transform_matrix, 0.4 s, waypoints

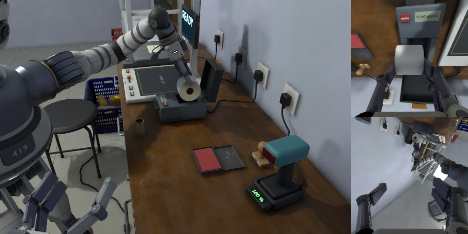R 451 -74 276, -27 94 20, -93 -20 -31, 104. L 280 550 168, 35 23 -91, -66 75 -6, 62. Camera 742 -250 601, -45 70 -55, 84 54 -1
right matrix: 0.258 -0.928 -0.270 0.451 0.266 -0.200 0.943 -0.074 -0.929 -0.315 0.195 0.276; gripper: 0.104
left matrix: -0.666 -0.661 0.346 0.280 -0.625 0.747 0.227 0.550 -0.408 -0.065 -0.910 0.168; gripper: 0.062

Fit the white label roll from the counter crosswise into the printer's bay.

right matrix: 0.252 -0.929 -0.270 0.451 0.258 -0.205 0.944 -0.074 -0.933 -0.308 0.188 0.276
left matrix: -0.648 -0.701 0.297 0.271 -0.639 0.713 0.288 0.575 -0.414 -0.003 -0.910 0.162; gripper: 0.052
